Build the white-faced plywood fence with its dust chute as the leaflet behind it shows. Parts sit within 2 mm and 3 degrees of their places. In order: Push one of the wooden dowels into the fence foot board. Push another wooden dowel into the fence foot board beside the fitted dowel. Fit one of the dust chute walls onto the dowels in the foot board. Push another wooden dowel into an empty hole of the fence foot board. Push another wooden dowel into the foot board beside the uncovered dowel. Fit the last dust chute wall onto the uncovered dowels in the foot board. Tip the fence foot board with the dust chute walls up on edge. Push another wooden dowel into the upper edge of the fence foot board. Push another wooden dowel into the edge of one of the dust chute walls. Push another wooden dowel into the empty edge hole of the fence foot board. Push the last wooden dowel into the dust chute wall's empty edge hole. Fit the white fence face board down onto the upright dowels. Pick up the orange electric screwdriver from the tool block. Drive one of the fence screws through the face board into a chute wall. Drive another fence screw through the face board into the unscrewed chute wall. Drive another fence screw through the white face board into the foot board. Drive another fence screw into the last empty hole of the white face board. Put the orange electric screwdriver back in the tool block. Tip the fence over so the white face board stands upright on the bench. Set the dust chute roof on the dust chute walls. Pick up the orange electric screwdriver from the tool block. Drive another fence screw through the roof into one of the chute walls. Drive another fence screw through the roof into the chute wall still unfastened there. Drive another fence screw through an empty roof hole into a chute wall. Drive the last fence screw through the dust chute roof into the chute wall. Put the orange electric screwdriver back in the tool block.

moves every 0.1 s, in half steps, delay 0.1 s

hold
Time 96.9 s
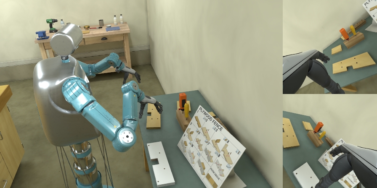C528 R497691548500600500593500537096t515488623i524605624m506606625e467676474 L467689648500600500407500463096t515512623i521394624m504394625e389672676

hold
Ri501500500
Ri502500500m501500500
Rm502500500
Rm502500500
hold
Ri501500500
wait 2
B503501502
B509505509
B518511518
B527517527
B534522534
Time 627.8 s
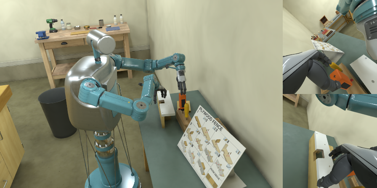C528 R514716632501600500563500577080t515499624i522594625m504594625e483681543 L551699625500600497486503599063t515492624i521414625m504415625e500678692

hold
R502500497501498498500 L498500503m500499500
R513504487505488487500 L491500527495500492500t500505500i500495500m500494500
R524508475511476474500 L483500555489498487500t500508500i500491500m500491500
R529512466512470468500 L474506582486498480500t500508500
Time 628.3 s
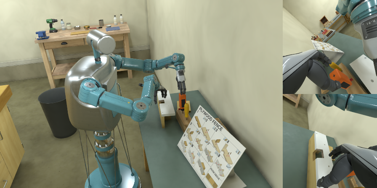C528 R516716631504600502561496579080t515499624i522594625m504594625e482682541 L550698627502600496486505599065t515493624i521413625m504414625e499679695

R531512463513468466500 L468514597484498476500i500496500
R532512461514468464500 L465524602485498475500
R534512462514466464500 L464532600487498476500m500499500
R533514464513466466500 L466540596488498477500
R533512464513468466500 L468542593490498478500
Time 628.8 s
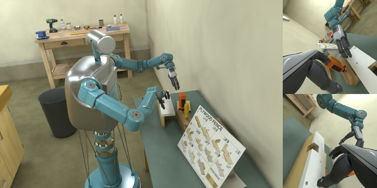C528 R525719622532593519530471591080t515499624i522594625m504594625e475685525 L543703651523596482487521597080t515501624i521406625m504406625e479689722

R528510468510474471500 L471538580491498480500
R525508473508478475500 L476534567493498484500
R523508477508482479500 L478534561492500486500
R516506484505488487500 L473540572490502485500
L469548584488502481500
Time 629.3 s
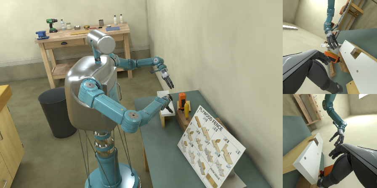C528 R533721615547580537500459591080t515499624i522594625m504594625e472682517 L537712671540588475490532594081t515501624i521406625m504406625e456689738

L472546579488502481500
L477538566489500484500
L486524538493500491500
hold
hold
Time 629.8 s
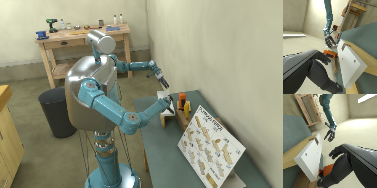C528 R534722614548579539497458591080t515499624i522594625m504594625e471683517 L531721688552578466496542591081t515501624i521406625m504406625e439694740

hold
L500500500
R500500500501500498500
hold
hold
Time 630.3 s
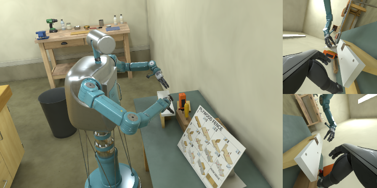C528 R534722614549578539496458590080t515499624i522594625m504594625e471683517 L531722688551579466496542591081t515501624i521406625m504406625e439694740

hold
R499518502 L503518499
R499534502 L504534498
R500536504 L501538494498502499500
R499528509 L501528491
R499516513 L499518486500500500500
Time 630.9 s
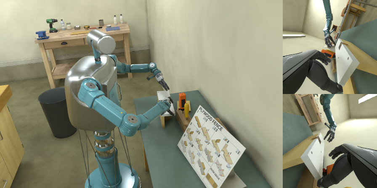C528 R534727615548578539496457590080t515499624i522594625m504594625e470687518 L531727688551578465497542590081t515501624i521406625m504406625e439697738

R499506518 L501506482
R500502519e514488511 L501502482e503496502
R500500516e514486508 L501500487
Re506494506 L501500491
Rt501504501 Lt501496501
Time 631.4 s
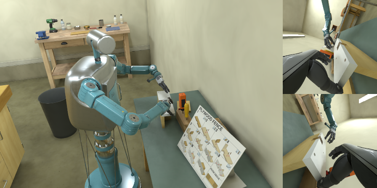C528 R533729619549578539496458591083t514496624i522594625m504594625e472687521 L531729684551578465497542591084t515504624i521406625m504406625e440698737

Rt501506501 Lt501494501
Rt501507501 L499502497
Rt501508501 Lt501492501
Rt502508501 Lt502491501
Rt502509501 Lt502491502
Lt502490502
Rt502510501
Lt502489501
Rt502510501 Lt503488501
R499500506t502511502
R497500510 L500500493t503488501
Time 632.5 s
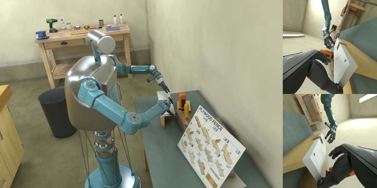C528 R534729618549579538496458591082t515497624i522594625m504594625e472687521 L531729684552579466496542591083t514504624i521406625m504406625e440698737

R497500517 L499500486497500501500t503487501
R496500519t502513502 L499500483t503486502
R497500517t503515502 Lt503485502
R497500512504498500500t504518502 L498502487t504483502
Rt504519502 Lt504480502
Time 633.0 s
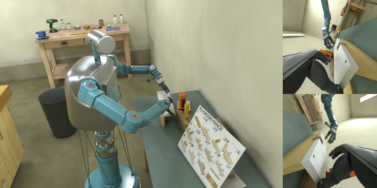C528 R533729620549579537497459591087t513493623i522594625m504594625e473686522 L531729683552579467496541591086t514507623i521406625m504406625e440698737

Rt505521502 L499502490495502501500t505479502
Rt505522502 Lt505478502
Rt505523502 Lt505477502
Rt505524502 Lt506475502
Rt506524501 Lt506474502
Rt506525501 Lt506473501
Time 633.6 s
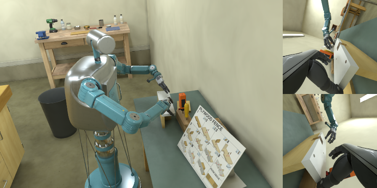C528 R534729619549579537497459591085t514494623i522594625m504594625e473686522 L531729683551579466496542591086t514507623i521406625m504406625e440698737

Rt506526501 Lt506472501
Rt506526501 Lt507471501
R494498518t506526501 Lt507471501
R488496521t506527501 L493498484t507471500
R478490524507496500500 L488494481493504500500t507470500
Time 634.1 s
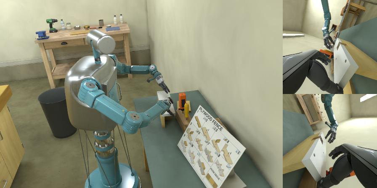C528 R534729619549579537497459591084t514496624i522594625m504594625e473686522 L531729683552579467496541591084t514505624i521406625m504406625e440698738

R470484524509496501500t507528501 L479490481t507469500
R463480522t508530501 L470484480t507468500
R457480521t509532501 L462482482t507467500
R451480520t509533500 L457482482t508466499
R447480519t509534500 L455484482t508465499
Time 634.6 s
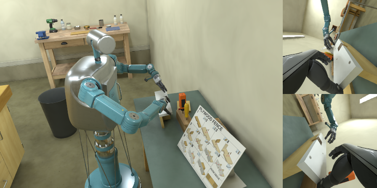C528 R528726619549578538496458591086t513493623i522594625m504594625e472683519 L525726683552579466496542591085t514506624i521406625m504406625e435696739

R446482521t510535500 L451488480
R446486521t511536499 L451490480t508465499
R446490521 L451494480e459500499
R446494521t511537499 L448498481e458500496
R446496521 L448502481
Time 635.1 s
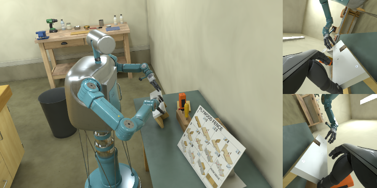C528 R516724619549579537497459591085t513495624i522594625m504594625e465691514 L514723683552579466496541591084t513505624i521406625m504406625e424694741

R446500521t512536499 L451506480
R447504522 L451508480t510466500
R447508522 L453512481
R447512522t512535499 L453516481t510467500
R450516521 L456520481
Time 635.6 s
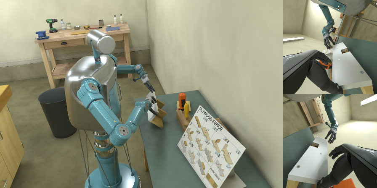C528 R504725618549579537497459591085t514495624i522594625m504594625e457697512 L502725682552579467496541591084t514505624i521406625m504406625e412694738

R454518522 L457522482
R457520521 L460524481e465506481
R460522520 L463526480
R463520520t506535499 L466524480
R465518519 L468522479
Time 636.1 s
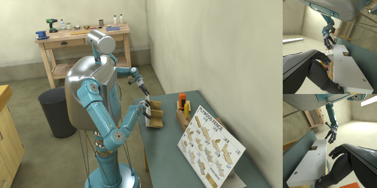C528 R493732618549579537497459591085t519494624i522594625m504594625e448704511 L492731682552579467496541591086t516507624i521406625m504406625e401695734

R470516519t504535499 L473520479
R474514520t504535500 L476518481
R480508518t504535500 L481514482t507464500
R484506519t504535500 L486512480
R486502520 L488508481t506464500
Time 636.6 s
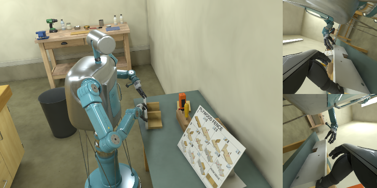C528 R488737618549579538496459591085t516494624i522594625m504594625e443707511 L486737682552579466496542591086t515507624i521406625m504406625e395696730

R489500519t505535500 L491506480
R492500518 L494506483
hold
R495496513 L495502488t511465500
R495496504t510534500 L496500495
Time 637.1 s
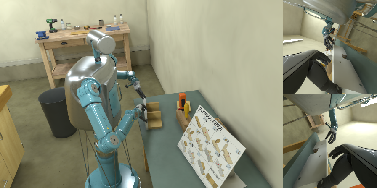C528 R487738618549579538496459591085t512495624i522594625m504594625e441708511 L485738682552579467496541591085t511505623i521406625m504406625e394696729

R495496497t510533500 L496500502t512466500
R496496495t510531500 L497500505t512469500
R496494495t509528500 L497498505
R497492498t507524499 L498496503t509476499
R496492502t506521499 Lt507480499
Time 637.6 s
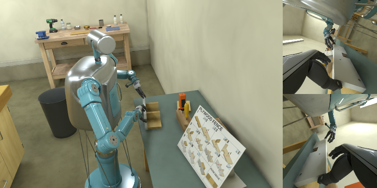C528 R487738615548578539496457590074t518505625i522594625m504594625e440706507 L485738685551578465497543590073t518494625i521406625m504406625e394696729

Rt503518499 L496498495t504483499
Rt501516499 L497498493t502485499
Rt500515500 Lt501487500
Rt499513500 Lt500489500
R499494506t499512500 Lt499490500
Rt498511500 Lt499491500
Rt498510500 Lt498492500
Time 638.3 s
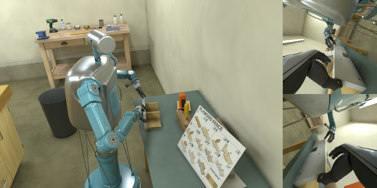C528 R487738615548578540496457590074t519506625i522594625m504594625e440705507 L485737685551578464497543590073t519493625i521406625m504406625e394696729

Rt498509500 Lt498494500
Rt498508500 Lt498495500
Rt498507500 Lt498495500
Rt498506500 Lt498496500
R500486500t498504500 L500490500t498497500
R502468492498500499500t498503500 L500472504500500500500t498497500
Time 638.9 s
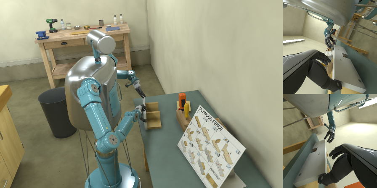C528 R487737615548578540496456590074t516505625i522594625m504594625e440705507 L485737685551578464497544590075t516496625i521406625m504406625e394696729

R511456486t499502500 L499460509503500499500t498498500e496476514
R526456480497502501500t499499500 L499456513t499500500
R547466479t500494499 L500462512503498499500t500505500
R572482485t501493499 Lt501506499
R582496488t501494499 L502496501500500500500t501505499
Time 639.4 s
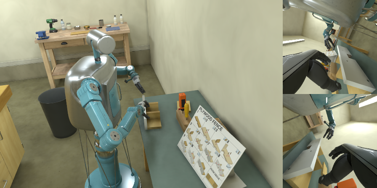C528 R494728611548578539497457590075t514504625i522594625m504594625e445698504 L485728687551579466496542591076t514496625i521406625m504406625e393691731

R571500491
R549500492t500498500 L500500500t500502500
R524500495
hold
R500500500
